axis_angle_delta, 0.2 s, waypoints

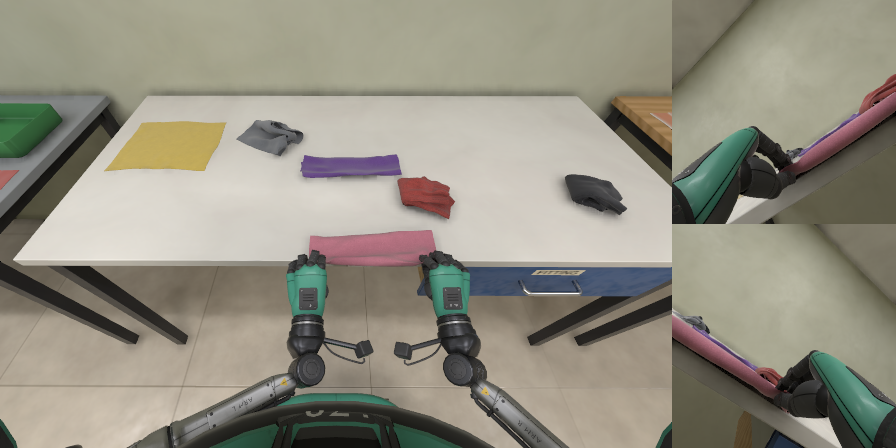R 417 -199 818, 84 2 -54, 54 1 84, 0, tips 15 42 125, 22 53 126, 3 49 126, -13 47 121, -28 49 109. L 417 40 819, 84 1 -54, -54 -1 -84, 0, tips 17 -39 125, 22 -53 126, 9 -52 127, -12 -47 121, -28 -49 109. Base. Head 0 49. Camera 104 0 1360, 61 0 -79, 0 -100 0

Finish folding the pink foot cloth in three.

right position: 1.0 0.0 2.5; rotation: 0.01 1.00 -0.05 8.3; thumb: 0.5 4.2 -2.3; index: -0.3 -2.4 -1.2; middle: 0.3 -1.2 -0.8; ring: 0.0 0.0 0.0; little: 0.0 0.1 0.0
left position: 1.0 0.0 2.5; rotation: -0.01 1.00 0.02 7.8; thumb: 0.3 -3.9 -2.2; index: -0.4 2.3 -1.1; middle: -0.4 1.4 -0.8; ring: 0.0 -0.1 0.0; little: 0.0 -0.1 0.0
base: 0.0 0.0 0.0
